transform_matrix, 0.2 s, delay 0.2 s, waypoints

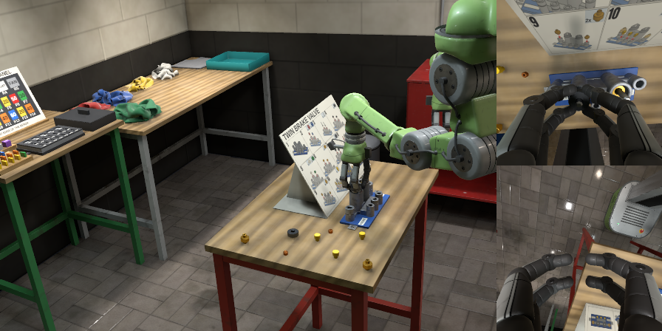R 265 -491 127, 0 0 -100, -29 96 0, 16, tips 19 -16 131, 18 16 131, -18 16 131, -18 -17 131. L 416 -46 99, 0 0 -100, -11 -99 0, 6, tips 19 11 144, 18 -12 144, -18 -12 145, -18 12 145. Base. Camera -116 1402 882, 49 -77 -41, -86 -50 -9
right matrix: -0.958 -0.287 0.003 0.265 -0.287 0.958 0.002 -0.491 -0.003 0.001 -1.000 0.127; gripper: 0.016; thumb: 0.019 -0.016 0.131; index: 0.018 0.016 0.131; middle: -0.018 0.016 0.131; ring: -0.018 -0.017 0.131
left matrix: 0.994 -0.107 -0.002 0.416 -0.107 -0.994 0.004 -0.046 -0.002 -0.004 -1.000 0.099; gripper: 0.006; thumb: 0.019 0.011 0.144; index: 0.018 -0.012 0.144; middle: -0.018 -0.012 0.145; ring: -0.018 0.012 0.145
base: 0.000 0.000 0.000

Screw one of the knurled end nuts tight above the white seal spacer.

right matrix: -0.957 -0.291 -0.003 0.266 -0.291 0.957 0.000 -0.491 0.003 0.001 -1.000 0.127; thumb: 0.019 -0.016 0.130; index: 0.018 0.016 0.130; middle: -0.018 0.017 0.131; ring: -0.018 -0.017 0.130
left matrix: 0.553 -0.833 0.002 0.417 -0.833 -0.553 0.001 -0.047 0.000 -0.002 -1.000 0.099; gripper: 0.000; thumb: 0.018 0.004 0.141; index: 0.018 0.001 0.138; middle: -0.018 0.002 0.139; ring: -0.018 -0.001 0.139
